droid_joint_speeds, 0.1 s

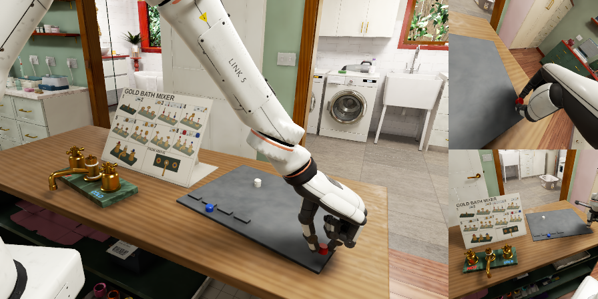R joints 59 30 112 -83 18 94, 347 -556 43, 0 0 -100, 9 -100 0, 6, tips 21 46 176, 23 83 178, 9 62 96, -14 58 85, -30 58 77. Torso joints 547. Base. Camera -191 -369 464, 93 6 -36, 8 -100 2

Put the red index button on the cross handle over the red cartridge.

[-0.19, -0.39, 0.17, 0.65, 0.16, -0.67, 1.00, 0.000, 0.000, 0.000, 0.000, 0.000, 0.000, 0.000, 0.001, -0.012, 0.001, 0.003, -0.012, -0.001, 0.004, -0.010, -0.001, 0.000, 0.000, 0.00]
